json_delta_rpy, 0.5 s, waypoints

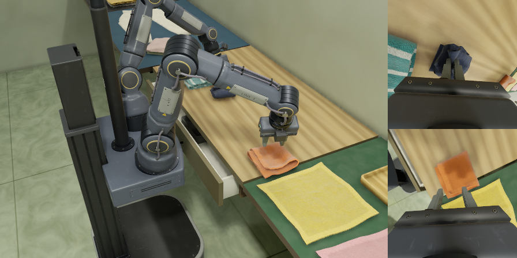R 396 -367 269, 13 35 -93, 94 -35 0, 45. L 498 200 184, 16 -39 -91, 34 -84 42, 6. Base. Camera -194 -1171 1032, 30 75 -59, 92 -39 -4

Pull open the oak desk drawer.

{"right": {"position": {"x": -0.2, "y": -0.1, "z": -0.1}}, "left": {"position": {"x": 0.1, "y": 0.4, "z": 0.2}, "rotation": {"roll": -0.1, "pitch": -0.1, "yaw": 0.2}, "grip": 0.33}, "base": {"forward": 0.0, "left": 0.2, "turn_left": 0.0}}
